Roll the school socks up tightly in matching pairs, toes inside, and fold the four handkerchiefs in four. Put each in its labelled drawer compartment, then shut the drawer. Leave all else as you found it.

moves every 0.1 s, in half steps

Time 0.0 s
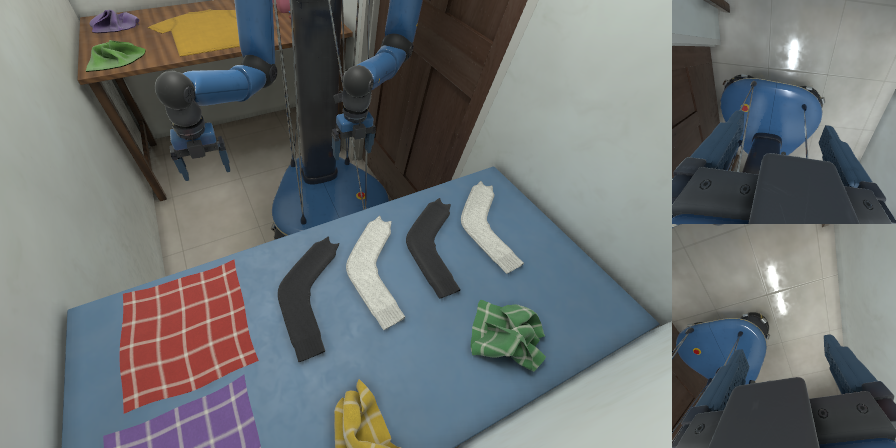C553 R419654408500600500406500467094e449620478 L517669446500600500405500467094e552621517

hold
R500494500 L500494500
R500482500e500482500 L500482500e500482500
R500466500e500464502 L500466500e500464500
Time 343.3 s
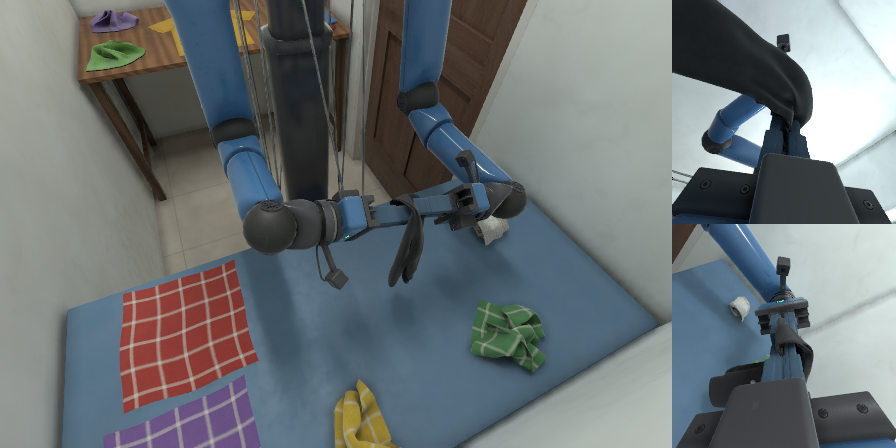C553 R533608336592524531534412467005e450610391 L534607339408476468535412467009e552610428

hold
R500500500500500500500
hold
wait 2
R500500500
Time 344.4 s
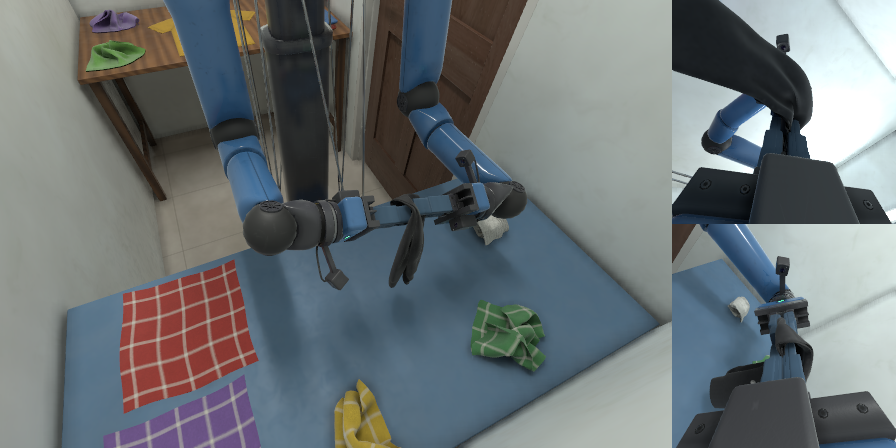C553 R533608336592523531533412467005e450610391 L534607339408476468535412467009e552610428

hold
hold
hold
hold
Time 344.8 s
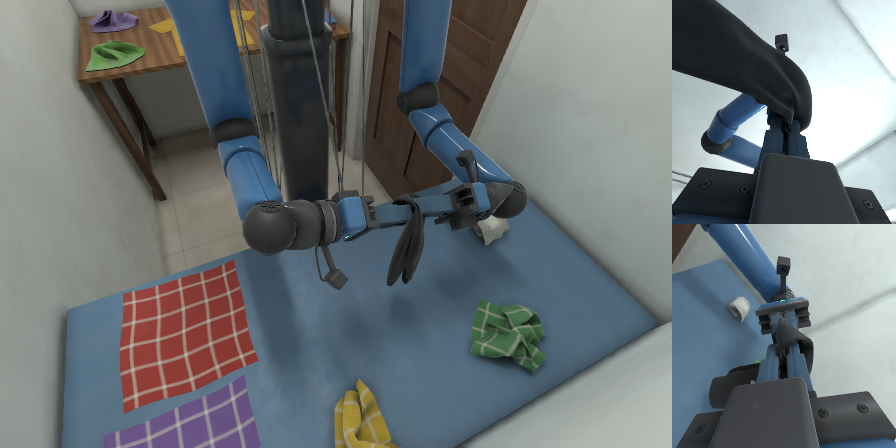C553 R533608336592524531534412467013e450610391 L534606339408476468535412467009e552610428

hold
hold
hold
hold
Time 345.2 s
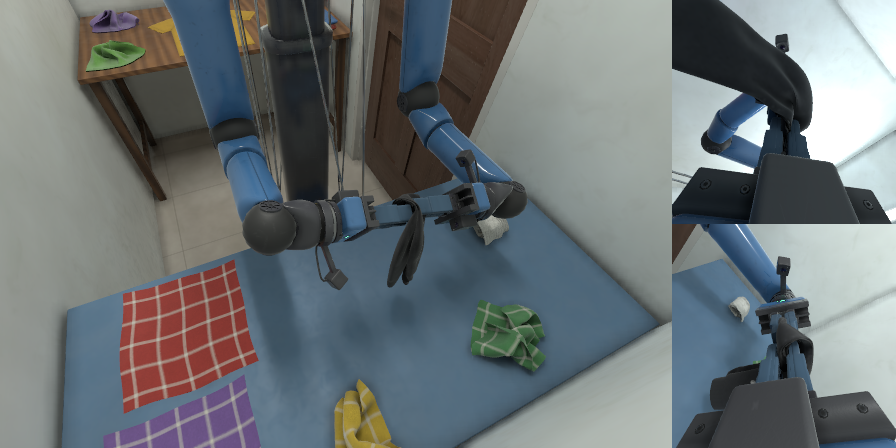C553 R533608336592524531534412467013e450610391 L534606339408475468535412467009e552610428

hold
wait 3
R493498502500498500500
R483498500499498502500
R474496494499498502500
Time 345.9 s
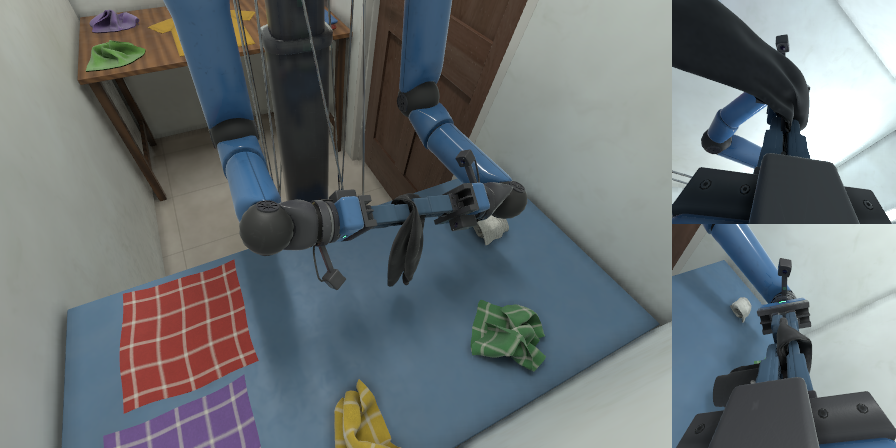C553 R531608336592524531534412467013e450610391 L534607339408476468535412467009e552610428

R469494492500498500503
R466490489502500501500 L500498500497500497500
R466490489508502501506 L498500499491498495500
R471492491518504503500 L498500499483496489500
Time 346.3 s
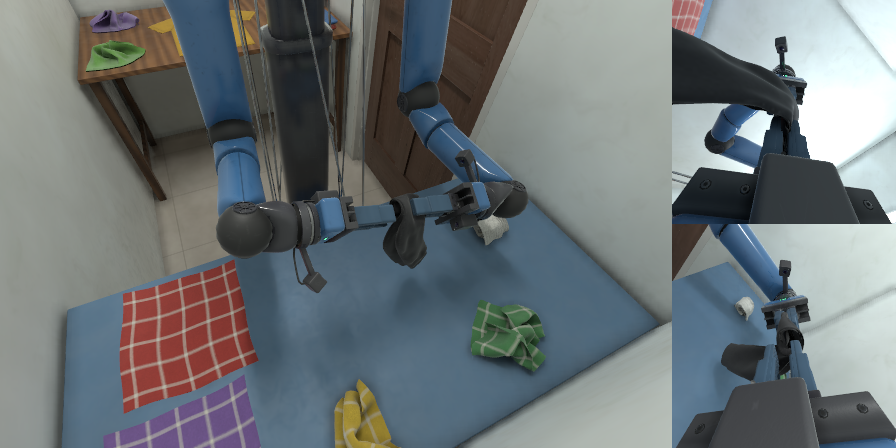C553 R524606334592524532535413465019e449610390 L534606339408477468533411470009e552610428

R474492494528504504500 L500500500475494486500
R477492498532504506500 L502500501470492482500
R481494499532506506505 L500502500469492481500
R487496499532504506500 L500502500470494482500
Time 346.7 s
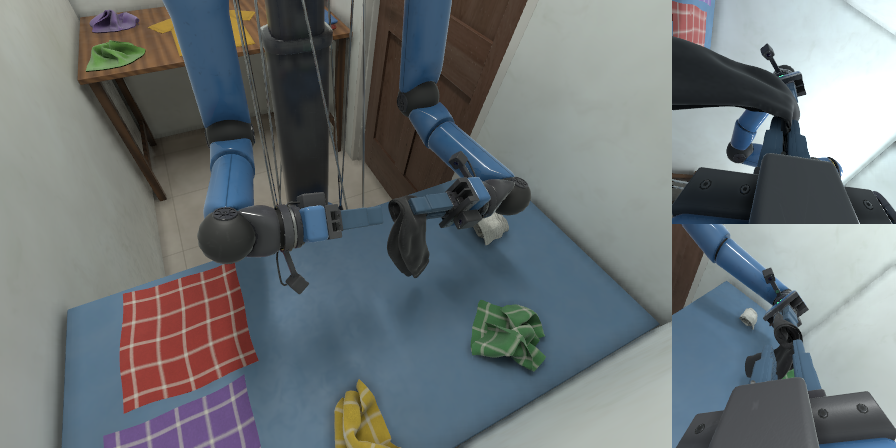C553 R519604333592520533536423447024e448610390 L534607339407481468524404488009e552610428

R492498499533504504504 L500500500470494482500
R494500498533504504500 L500500500469496481500
R496502500532504506503 L500502500469496481500
R498502499534504507500 L500500500469496481500
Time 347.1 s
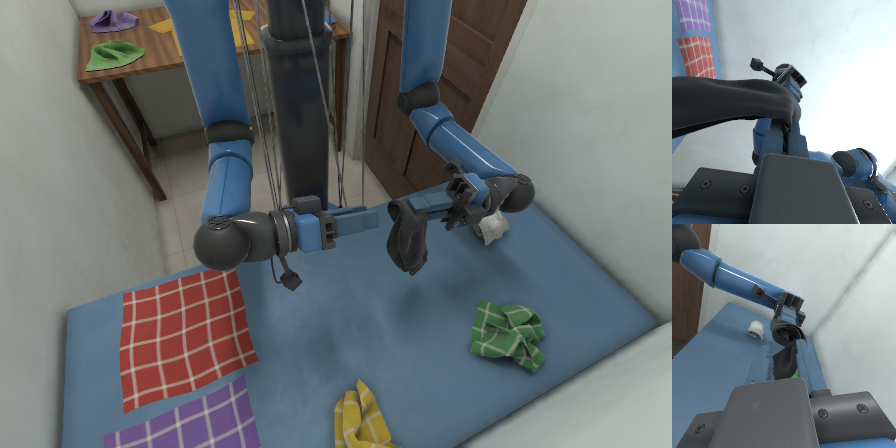C553 R517604333593515535537443427031e448610390 L534607338406486468509402515009e553610428

R498504499534504507503 L500500500470496482500
R498506499532504506500 L500500500470496482500
R498506499532504506504 L500500500469498481500
R498506499535504505500 L500502500469498481500
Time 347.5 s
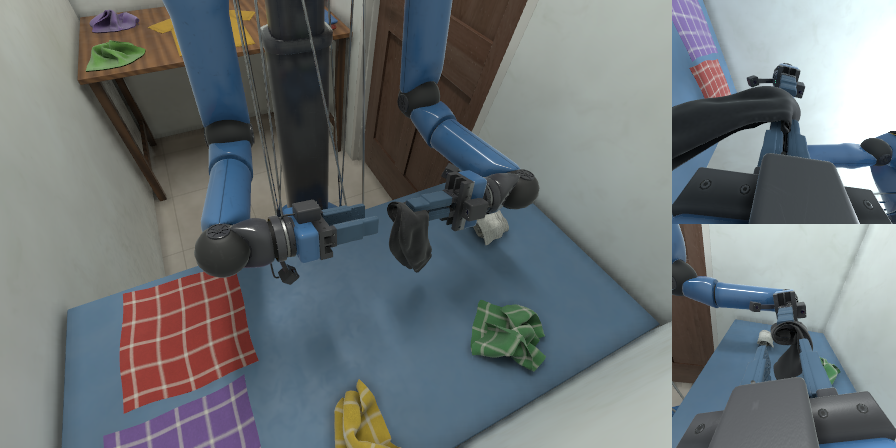C553 R517605333593510535536462415038e447610390 L534607338406491468497406535009e553609428

R498508499535504505503 L500502500470496482500
R498508499534502507500 L500502500470496482500
R498506499534502507504 L500500500469496481500
R500506500532502506500 L500500500469498481500
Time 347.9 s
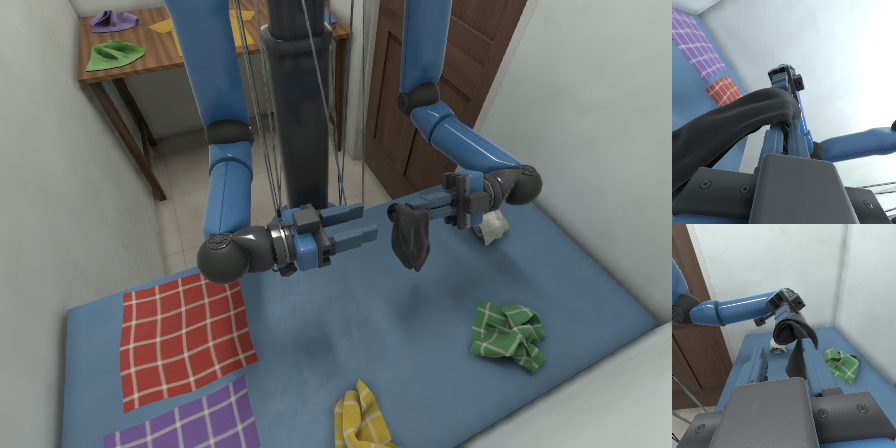C553 R516607333594504535535491407045e447610391 L534608338406497467483421558009e553610428

R500506500532500506503 L499502502469500481500
R500506500534498507500 L500500500468502483500
R500506500534498507503 L500500500468502483500
R500506500534498507500 L498502499469502481500
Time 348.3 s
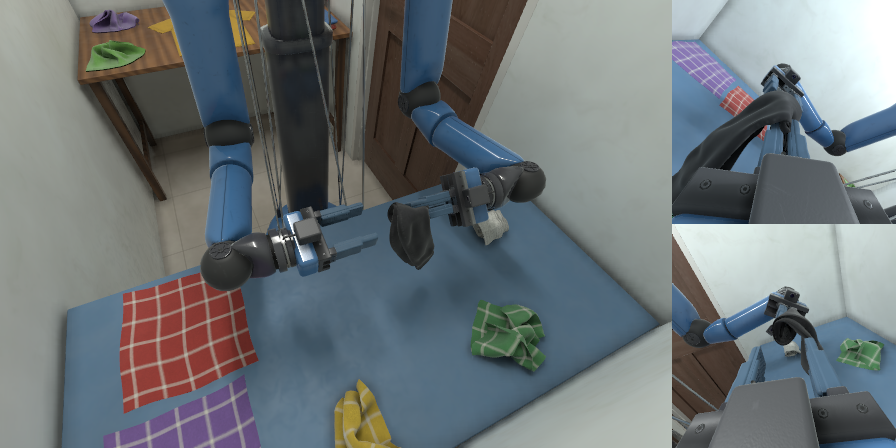C553 R516609333593499536535517408051e447610390 L534608338405501469474440576009e553609428

R498506499534498507504 L498502499469502481500
R498506499532498506500 L500500500470502482500
R500506500534498507503 L500500500470502482500
R500504500534498507500 L500500500468502483500
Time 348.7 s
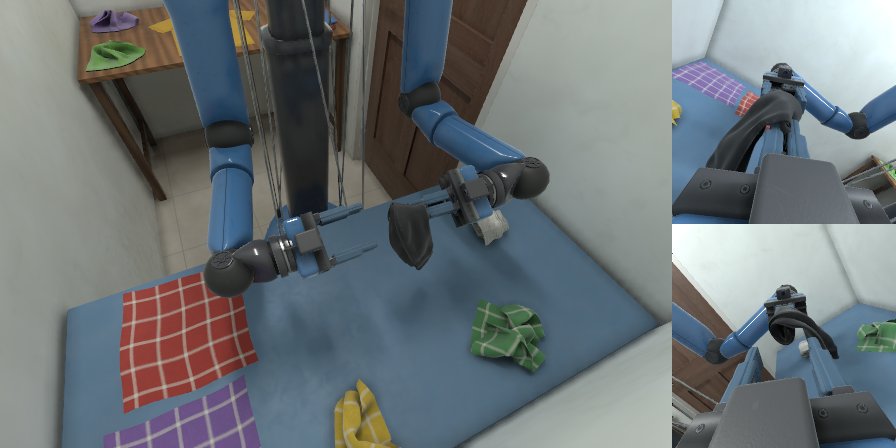C553 R516610332593495536535539415058e448610390 L534608338405506469469460586009e553609427

R500506500533500508503 L500502500468502483500
R500506500533500508500 L500502500469502481500
R500504500532498506504 L500500500469502481500
R500502500532498506500 L500500500468502483500
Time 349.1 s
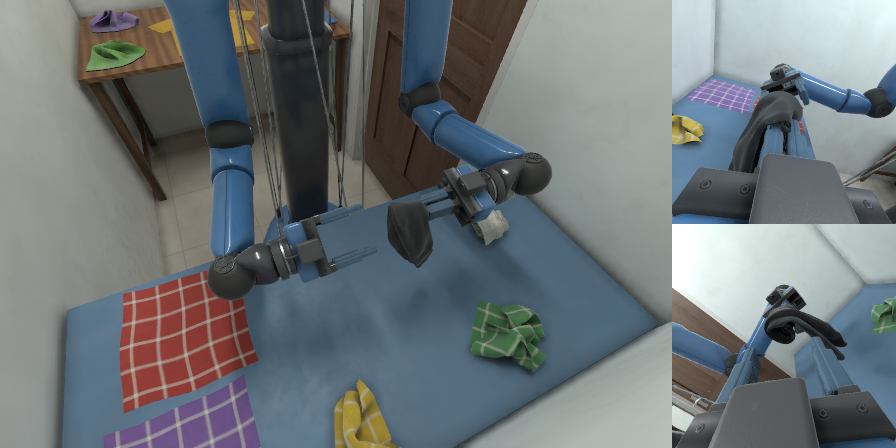C553 R516611332593491535533562429065e447610390 L534609338406511469467486594009e553609427

R500502500534498507500 L500500500468502483500
R498502499533498508500 L500500500469502486500
R498502499532496510500 L500500500468504488500
R500502500532496512500 L500500500466504487500
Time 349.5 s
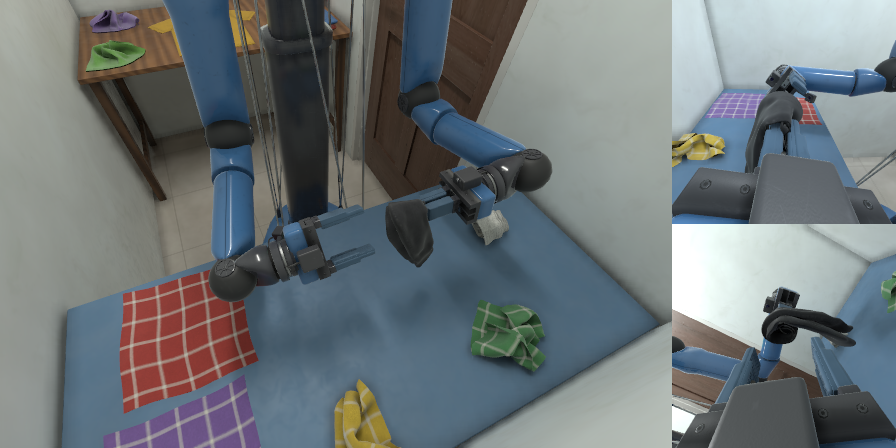C553 R516612332593487534530582451065e447610390 L534609338406514468470516594009e553609428

R500502500532496512500 L501500498466504487500
R500502500532496512500 L500500500466506487500
R500500500530496511500 L500500500466506487500
R500500500530494511500 L500502500466504489500
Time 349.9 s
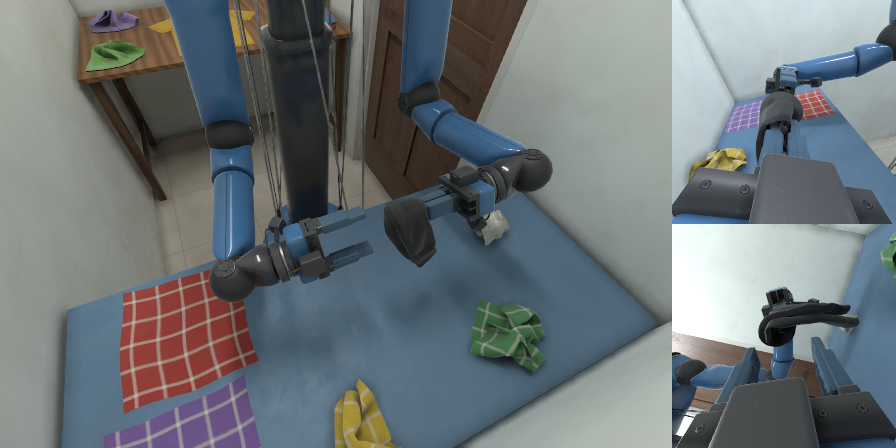C553 R516613332593487534523593471065e447610390 L534609338407515468476540589009e553609428

R500502500532494510500 L500502500466504489500
R500502500532496512500 L500500500466506487500
R500500500532496512500 L500500500466506487500
R500500500532496512500 L500502500466504489500
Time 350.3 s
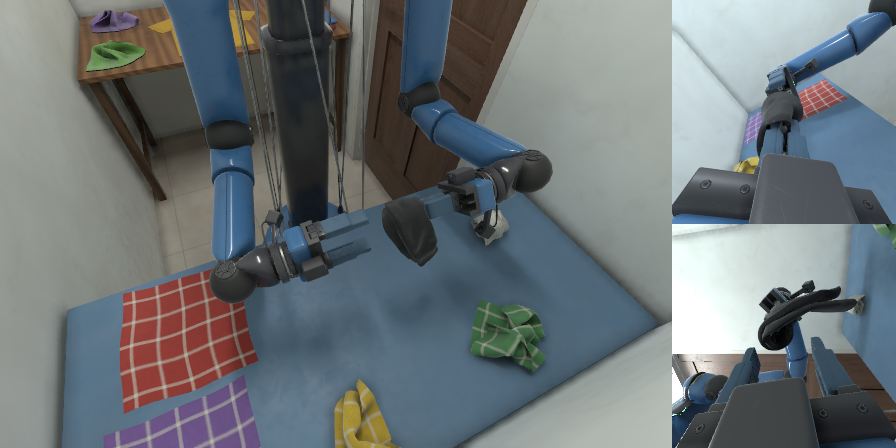C553 R516613332593487534515599499065e447610390 L534609338406514468485566574008e553609428

R500500500532496512500 L500502500468504490500
R500500500532496512500 L500502500468506488500
R500500500530496511500 L500502500466506487500
R500500500528496511500 L500502500468504488500
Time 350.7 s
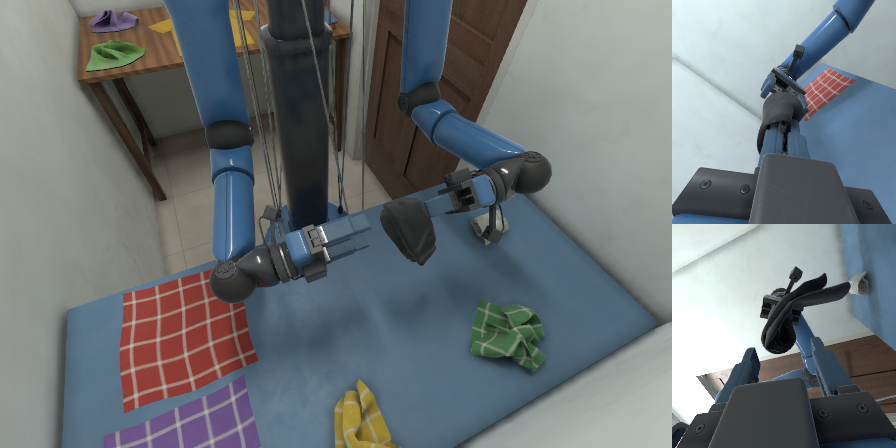C553 R516613332593487534505597523065e447610390 L534610338406514468494583555008e553609427

R500500500526496510500 L500500500474504490500
R500500500521496506500 L500500500479502494500
R500500500514498503500 L498500499484502496500
R500500500506500502500 L500500500493502497500
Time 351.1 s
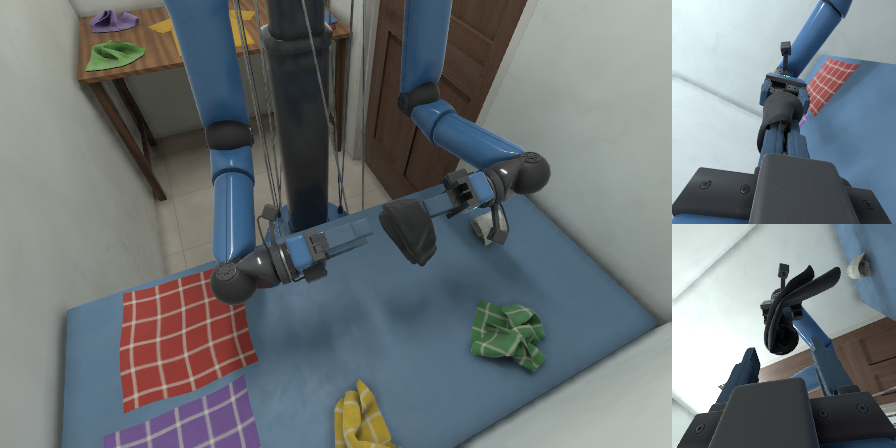C553 R516613332593486534500593538065e448610389 L534610337407514467499591542008e553609428

hold
hold
R500500500500500500500
hold
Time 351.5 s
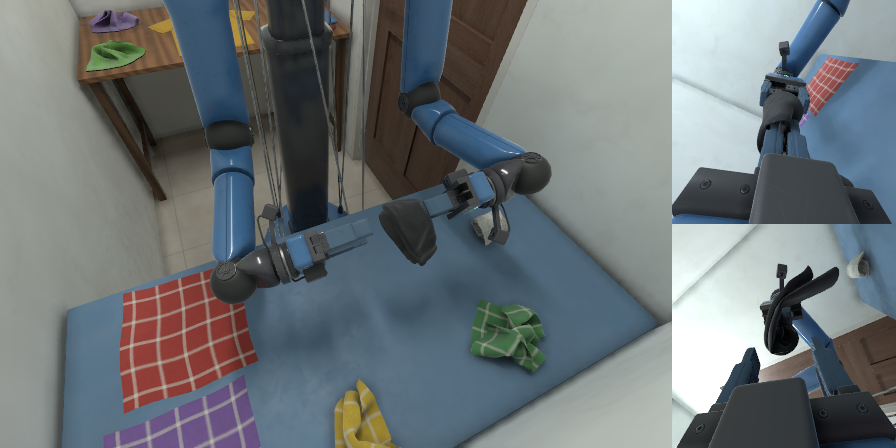C553 R516613332593487534499592539065e447610390 L534610337406514468500591540008e553609427

hold
hold
hold
hold
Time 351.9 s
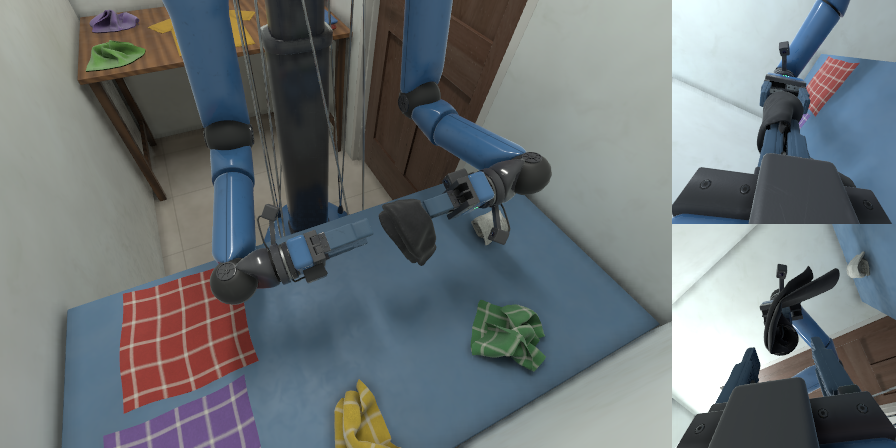C553 R516613332593487534499592539065e448610390 L534610337406514468500591540008e553609427

hold
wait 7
R503494503
R508490507
R513490509503502499500
